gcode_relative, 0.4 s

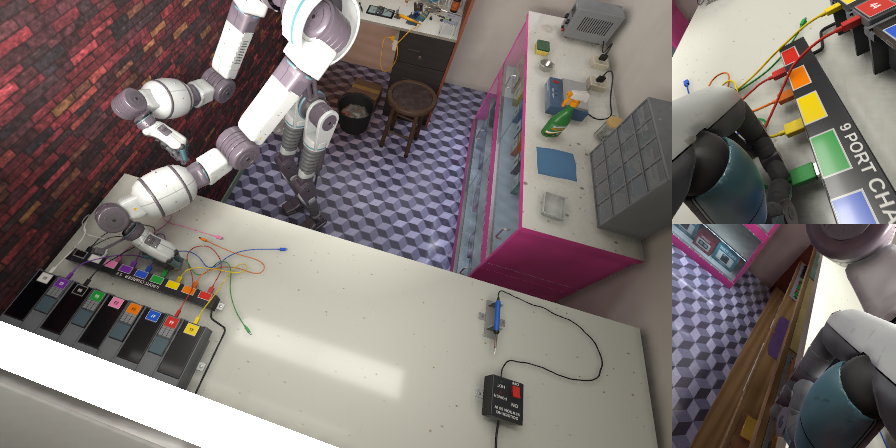R 547 42 91, 12 12 -99, -57 82 3, 0, tips 29 54 100, 26 59 153, 9 54 93. L 757 388 9, 8 8 -99, 70 -72 0, 0, tips 24 -50 133, 28 -64 135, 9 -54 89. Base. Camera 581 1048 1102, -32 -39 -86, -82 57 5

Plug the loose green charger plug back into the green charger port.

T2 G91 G1 X2.6 Y1.9 Z1.7
T2 M100 (thumb) 0.1 -1.1 -0.2
T2 M100 (middle) 0.1 -0.1 -5.5
